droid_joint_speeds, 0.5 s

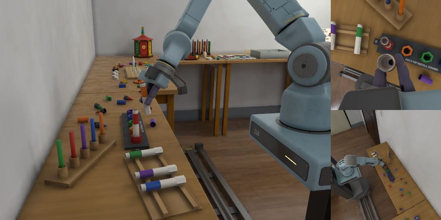R joints 62 40 48 129 -29 0 -27, 511 -107 131, 51 29 -81, 49 -87 0, 17. Torso joints 493. Base. Camera 589 703 361, -15 -94 -30, -99 16 0

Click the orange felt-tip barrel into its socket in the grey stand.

[0.13, 0.45, 0.03, -0.21, -0.18, -0.13, -0.17, 1.00, 0.000, 0.000, 0.000, 0.000]
